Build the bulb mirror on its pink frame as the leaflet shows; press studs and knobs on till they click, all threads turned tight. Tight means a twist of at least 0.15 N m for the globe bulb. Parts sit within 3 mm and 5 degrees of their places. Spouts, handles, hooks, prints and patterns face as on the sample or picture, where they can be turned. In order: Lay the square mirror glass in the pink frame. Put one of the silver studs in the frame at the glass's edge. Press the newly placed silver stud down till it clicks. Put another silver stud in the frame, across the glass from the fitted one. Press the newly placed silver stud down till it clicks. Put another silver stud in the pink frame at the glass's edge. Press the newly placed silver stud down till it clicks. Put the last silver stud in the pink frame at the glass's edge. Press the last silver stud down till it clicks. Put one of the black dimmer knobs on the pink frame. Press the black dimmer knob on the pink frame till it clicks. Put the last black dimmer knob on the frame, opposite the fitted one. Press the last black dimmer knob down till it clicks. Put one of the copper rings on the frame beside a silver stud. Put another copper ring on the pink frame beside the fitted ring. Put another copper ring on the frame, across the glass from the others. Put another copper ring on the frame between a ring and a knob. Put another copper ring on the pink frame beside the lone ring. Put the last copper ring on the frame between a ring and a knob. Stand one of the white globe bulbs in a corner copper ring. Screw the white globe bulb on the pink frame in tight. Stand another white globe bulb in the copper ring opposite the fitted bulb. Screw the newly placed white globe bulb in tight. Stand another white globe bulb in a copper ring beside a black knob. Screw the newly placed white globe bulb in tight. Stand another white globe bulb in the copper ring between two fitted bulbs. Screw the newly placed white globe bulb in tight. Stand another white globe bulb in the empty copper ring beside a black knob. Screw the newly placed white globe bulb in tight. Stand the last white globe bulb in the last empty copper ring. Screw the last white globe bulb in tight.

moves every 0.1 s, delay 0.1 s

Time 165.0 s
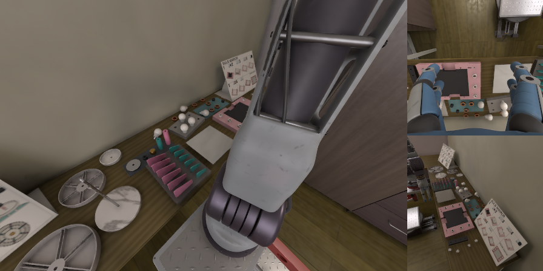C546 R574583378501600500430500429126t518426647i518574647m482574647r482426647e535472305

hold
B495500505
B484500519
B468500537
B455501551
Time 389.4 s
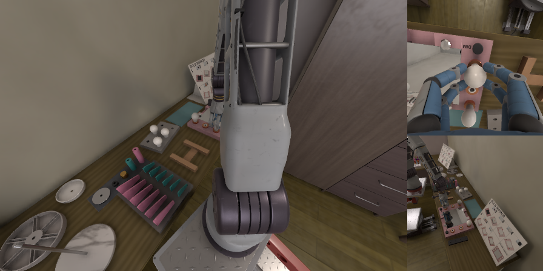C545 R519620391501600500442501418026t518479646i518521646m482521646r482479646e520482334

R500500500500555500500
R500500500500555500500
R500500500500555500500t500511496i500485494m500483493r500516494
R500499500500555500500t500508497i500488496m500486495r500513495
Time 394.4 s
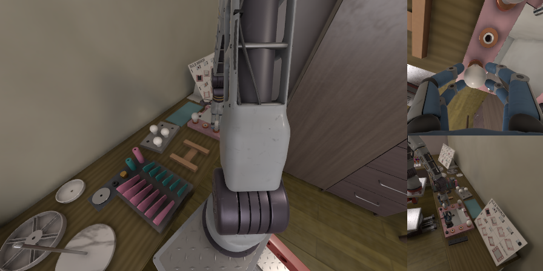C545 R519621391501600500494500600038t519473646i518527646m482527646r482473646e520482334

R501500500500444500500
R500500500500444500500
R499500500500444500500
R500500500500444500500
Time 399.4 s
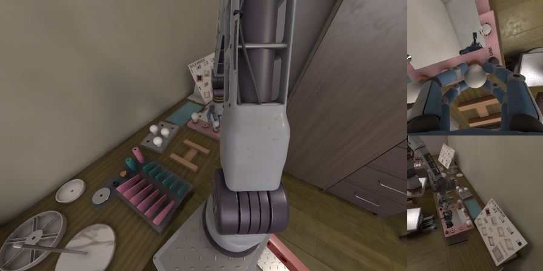C545 R519621391501600500540500408025t519480646i518520646m482519646r482481646e520482335

R500499500500533500500
R500499500500512500500
hold
hold
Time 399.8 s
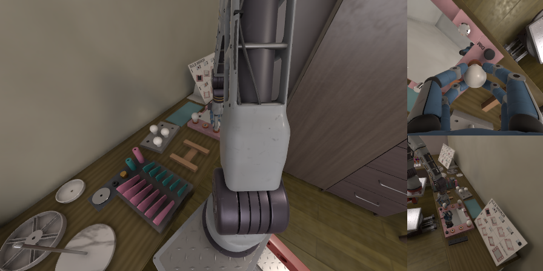C545 R519621391501600500521500402025t519479646i518521646m482520646r482480646e520482335

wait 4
R500498500t500503499i500495499m500495499r500504499
Rt499500500i500499500m500499500r500501500
R500499500500499500500t500499500i500501500m500501500r500499500
R500499500500494500500
R500499500500475500500t500499500i500501500m500501500r500499500
R500499500500455500500t500499500i500501500m500501500
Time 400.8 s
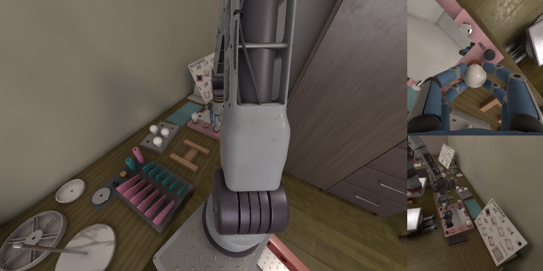C545 R519621391501600500537500407028t519478646i518523646m482521646r482479646e520482334

R500499500500446500500t500496500i500504500m500504500r500497500
R500500500500444500500i500504499m500504499r500496499
R500500500500444500500i500502499m500504499r500497499
R500500500500444500500m500502500r500498500
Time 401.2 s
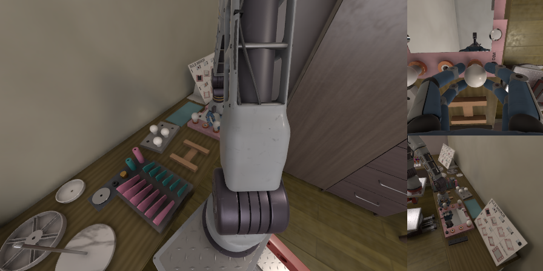C545 R519621391501600500594499465035t519474646i518526645m482524646r482475645e520482334

R500500500500444500500i500500501m500502501r500498501
R500500500500444500500t500499500i500501501
R500500500500444500500
R500500500500444500500m500501500r500499500
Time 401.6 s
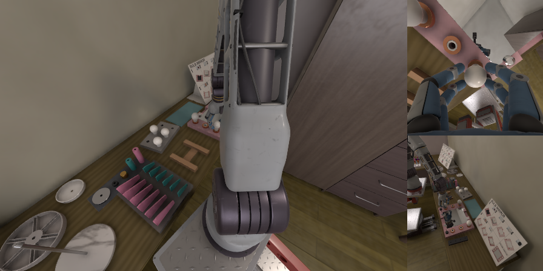C545 R519621391501600500589499546037t519473646i518526646m482527647r482474646e520482334

R500500500499444500500
R501500500499444500500
R500500500500444500500
R500500500500444501500
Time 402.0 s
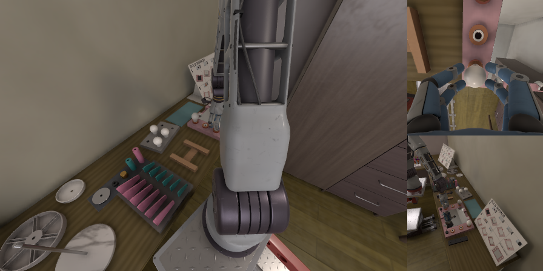C545 R519621391501600500524500597037t519473646i518527646m482527647r482473646e520482334

R500500500500444500500
R500500500500444500500
R500500500500444500500
R500500500500444500500
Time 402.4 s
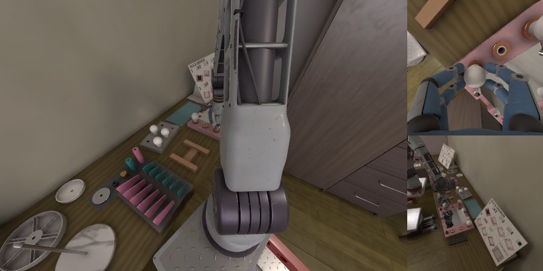C545 R519621391501600500435500576037t519473646i518527646m482527647r482473646e520482334

R500500500499444500500
R500500500499445500500
R500500500500445500500
R500500500500444500500
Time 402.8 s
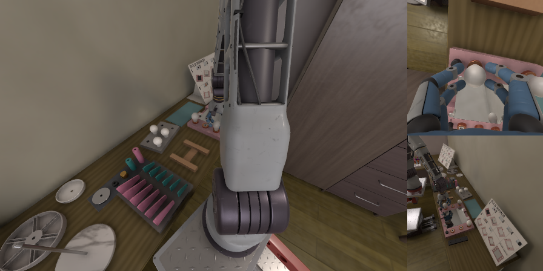C545 R519621391501600500401501514037t519473646i518527646m482527647r482473646e520482334

R500500500500444500500
R500500500500444500500
R500500500500444500500
R500500500500444500500
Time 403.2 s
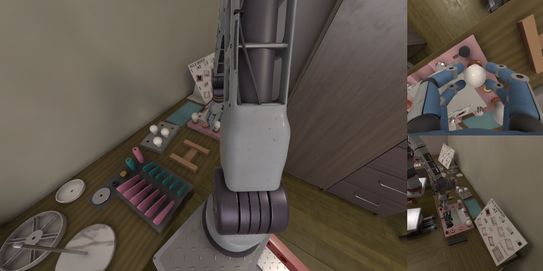C545 R519621391501600500424500435037t519473646i518527646m482527647r482473646e520482334

R500500500500444500500
R500500500500448500500
R500500500500467500500
hold
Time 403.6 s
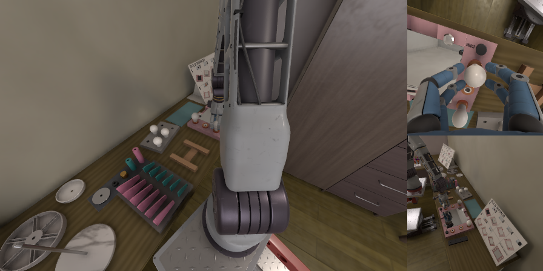C545 R519621391501600500485500401037t519473646i518527646m482527647r482473646e520482334

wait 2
R500500500500500500500
Rt500501500i500499500m500498500r500501500
R500501500t500504500i500496500m500495500r500504500
R500501500500501500500
R500501500500502500500t500504500i500496500m500495500r500504500
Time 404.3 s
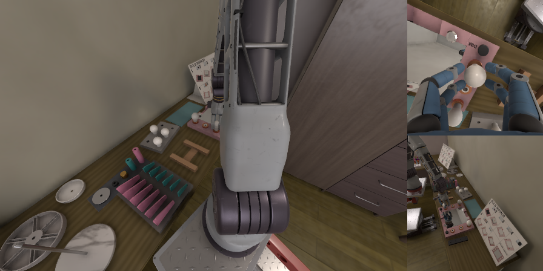C545 R519621391501600500485500401033t519475646i518525646m482525647r482475646e520482334

R500500500500506500500i500496499m500495499r500505499
R500500500500524500500t500512496i500482494m500481493r500518494
R500500500500545500500t500501500i500499500m500499500r500502500
R500500501500554500500t500506498i500492498m500490497r500508498
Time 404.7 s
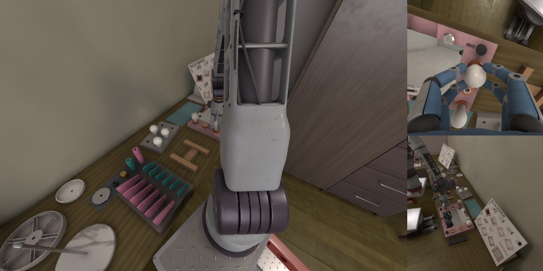C545 R519621391501600500460500408024t519479646i518520645m482520646r482480645e520482335

R500500501500556500500t499513495i500482493m500481492r500519493
R500500500500556500500t499516494i500477491m500475490r500523491
R500500500500556500500t499513495i500480492m500479492r500519492
R500499500500556500500t500511497i500483494m500482494r500517494
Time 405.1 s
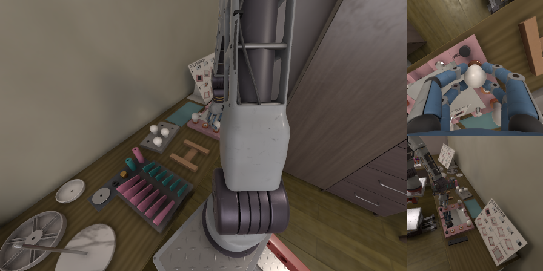C545 R519622391501600500405501468022t519480645i518519645m482518645r482481645e520482335

R500499500500556500500t500509497i500486495m500486495r500514495
R500500500500556500500t500508498i500488496m500487496r500512496
R500500500500556500500t499506498i500490497m500490497r500510497
R500500500500556500500t499505498i500492497m500492497r500508497
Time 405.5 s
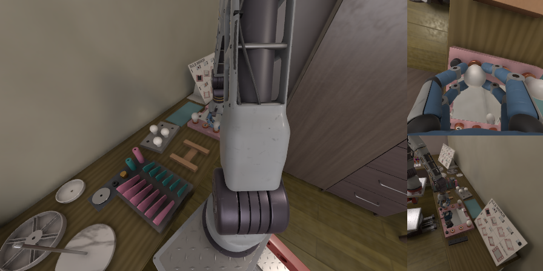C545 R519622391501600500413501550023t519480646i518519645m482519646r482480646e520482335

R500500500500556500500t499504499i500494498m500493498r500507498
R500500500500556500500t500504499i500495499m500494498r500506498
R500500500500556500500m500493498r500507498
R500500500500556500500i500494498
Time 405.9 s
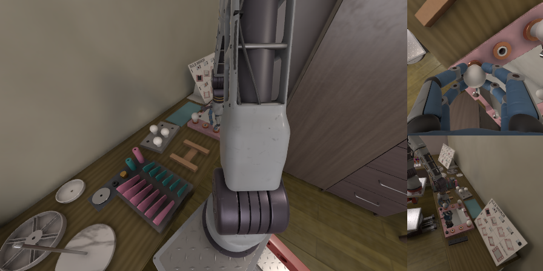C545 R519622391500600500479500598024t519479646i518520646m482519646r482480646e520482335

R500500500500556500500
R500500500500556500500
R499500500500556500500i500495498m500494498r500506498
R499500500500556500500
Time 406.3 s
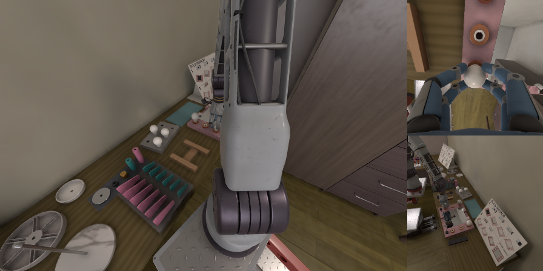C545 R519622391500600500559500581024t519479646i518520646m482519646r482480646e520483335

R499500500500556499500
R500500500500556499500m500493498
R500500500500556500500i500493498r500506498
R500500500500556500500m500492498
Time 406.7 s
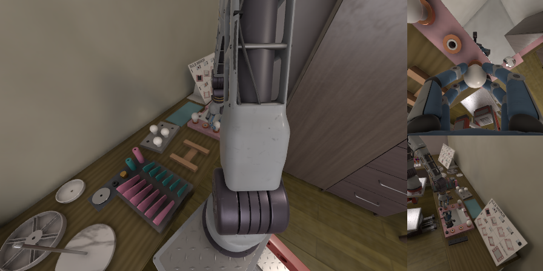C545 R519622391500600500600500499024t519480646i518520646m482520646r482480646e520483335

R499500500500556500500
R499500501500555500500r500507498
R500500501500556499500r500506498
R500500500500556499500
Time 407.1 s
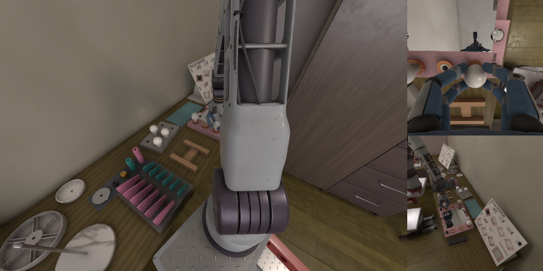C545 R519622391500600500574500432024t519480646i518520646m482520646r482480646e520483335

R500500500500552500500
R500500500500533500500t499503499i500494499m500493498
Rr500505499
Rm500494498
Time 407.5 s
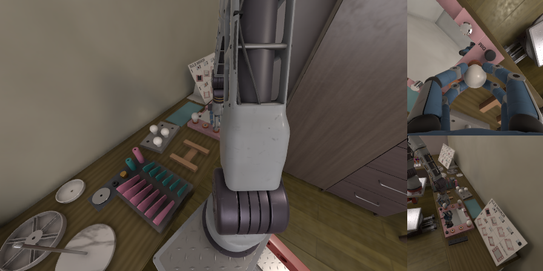C545 R519622391501600500522500402024t519480646i518520646m482520646r482480646e520483335

hold
Ri500495498
hold
Rt500503499m500495498
R500501501
Rm500494498
Rt500504499i500493498m500492498r500506498
Rt500505499i500492498m500491498r500507498
Ri500491497m500490497
Rt500502499i500496499m500495499r500504499
Rt500499500i500500501m500501500r500499500
R500501500500499500500i500501500
R500501500500498500500t500499500i500501500m500501500r500499500
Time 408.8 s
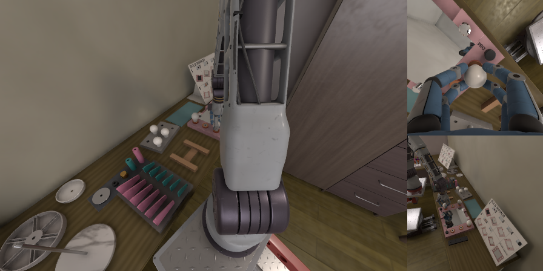C545 R519622391501600500523500403026t519479646i518522646m482521646r482479646e520483335

R500501500500486500500t500498500m500501500r500499500
R500500500500464500500i500501500m500501500r500498500
R500500500500449500500t500496500i500504500m500504500r500496500
R500500500500445500500m500505500
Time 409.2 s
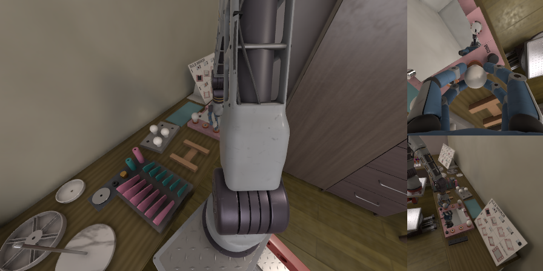C545 R519622391501600500564499423030t519477646i518523646m482523646r482477646e520483335

R500500500500444500500m500504500
R500500500500444501500r500498500
R500500500500444501500t499499500
R500500500500444500500t499498500i500501500r500498500
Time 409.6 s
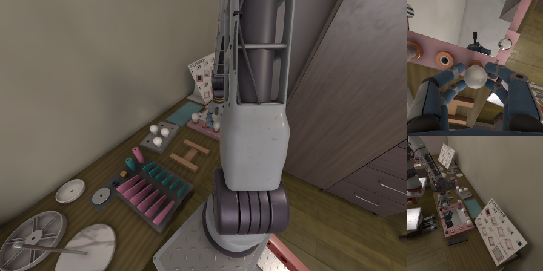C545 R519622391500600500600500496036t519475646i518526646m482527646r482474646e520483335

R500500500500443500500
R500500500500443500500
R500500500500444500500
R500500500500444500500
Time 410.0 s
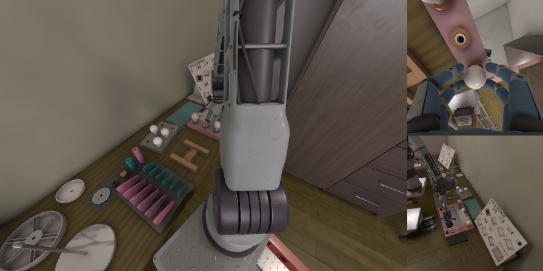C545 R519622391501600500560500580038t518473646i518527646m482527646r482473646e520483335

R500500500500444500500
R500500500500444500500
R500500500500444500500
R500500500500444500500
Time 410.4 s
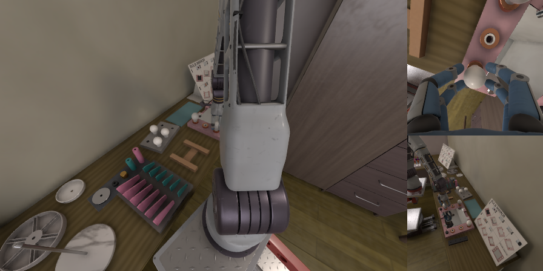C545 R519622391501600500491500600038t518473646i518527646m482527646r482473646e520483335

R500500500500444500500
R500500500499444500500
R500500500499444500500
R500500500500444500500
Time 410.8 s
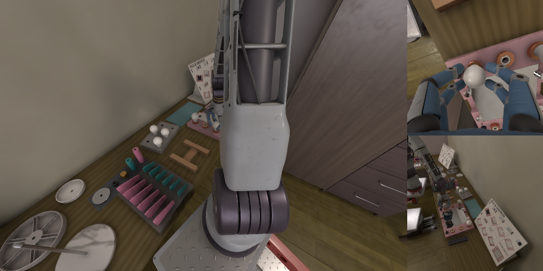C545 R519622391501600500420501559038t518473646i518527646m482527646r482473646e520483335

R500500500500444500500
R500500500500444500500
R500500500500444500500
R500500500500444500500
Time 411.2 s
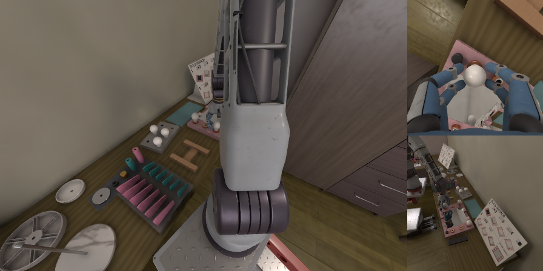C545 R519622391501600500402501479038t518473646i518527646m482527646r482473646e520483335

R500500500500456500500
R500500500500479500500
R500500500500495500500
hold
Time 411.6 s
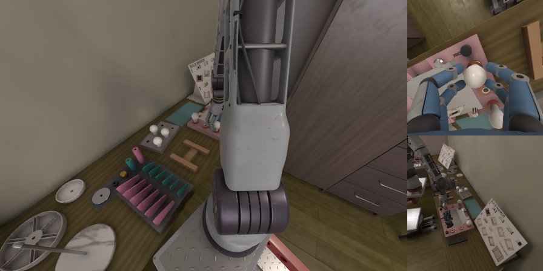C545 R519622391501600500418501443038t518473646i518527646m482527646r482473646e520483335

hold
R500499500t500502500i500497500m500497500r500502500
Rt500504500i500496500m500495500r500504500
R501499500500501500500
R501500500500506500500t500504500i500496500m500496500r500504500
R500500500500526500500t500503500i500496500m500497500r500504500
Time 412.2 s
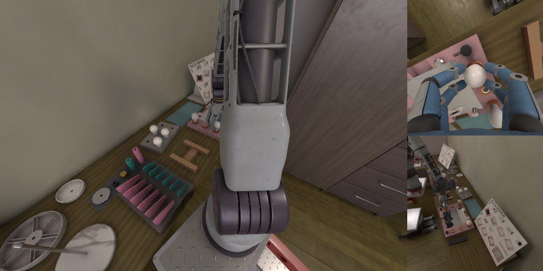C545 R519622391501600500416501446030t518477646i518523646m482523646r482477646e520483335

R500500500500547500500t500502500i500496499m500495499
R500500500500557500500t500512496i500482493m500480493r500518494
R500500500500559500500t500522490i500468484m500467483r500531484
R500500500500559500500t500525489i500465482m500464481r500534482
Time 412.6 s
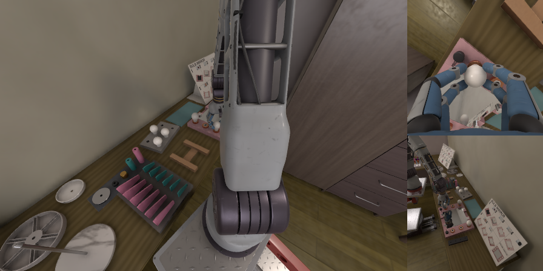C545 R519622391501600500401501510024t518480646i518520645m482519646r482480646e520483335

R500499500500559500500t500520491i500470485m500469484r500530485
R500498500500559500500t500518492i500473487m500472486r500527487
R500498500500559500500t500516493i500475489m500474488r500525489
R500498500500560500500t499515494i500476490m500476489r500524490
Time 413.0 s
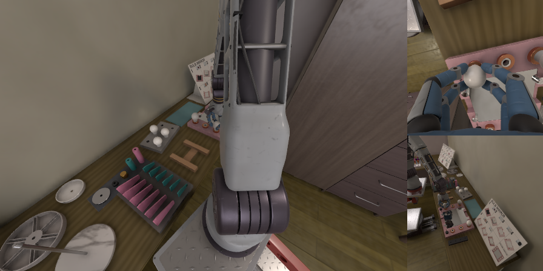C545 R519623391501600500445501584021t519481645i518518645m482518645r482481645e520483335

R500499500500560500500i500477490m500477490r500523490
R500499500500559500500t499514494i500478491
R500499500500559500500m500478490r500522490
R500499500500559500500i500479491
